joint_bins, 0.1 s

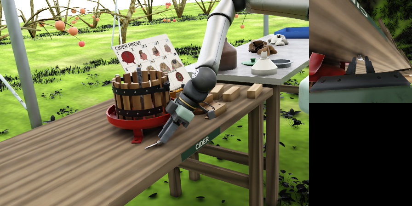R joints 5 75 54 113 35 -41 96, 480 390 28, 43 48 -76, -74 67 0, 25. Torso joints 558. Base. Camera -138 1097 445, 64 -71 -30, -76 -64 -10

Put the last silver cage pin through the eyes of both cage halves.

127 130 127 125 127 129 127 57 128 128 128 128
